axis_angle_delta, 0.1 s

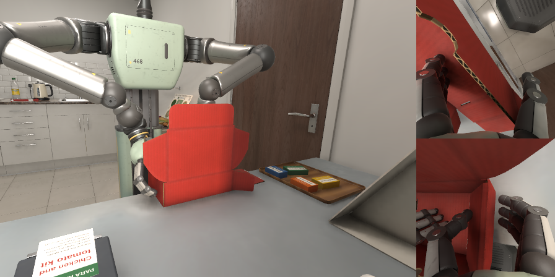R 495 -93 861, 51 23 -83, 11 -97 -20, 45, tips 0 -32 144, 23 30 146, 0 30 146, -23 30 146. L 421 82 829, 8 -6 -99, -76 64 -10, 126, tips 0 76 145, 23 -74 146, 0 -74 146, -23 -74 146. Base. Camera 1074 -290 1146, -83 50 -22, 51 86 3

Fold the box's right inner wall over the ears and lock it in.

right position: 0.5 -0.4 -0.8; rotation: -0.86 -0.08 -0.50 6.4; gripper: 2.7; thumb: 0.0 0.6 0.0; index: 0.0 -0.2 0.0; middle: 0.0 -0.3 0.0; ring: 0.0 -0.3 0.0
left position: -0.5 0.5 -1.8; rotation: 0.62 0.76 -0.17 6.2; gripper: 11.7; thumb: 0.0 0.0 0.0; index: 0.0 2.1 0.6; middle: 0.0 1.5 0.5; ring: 0.0 -0.1 -0.1
base: 0.0 0.0 0.0
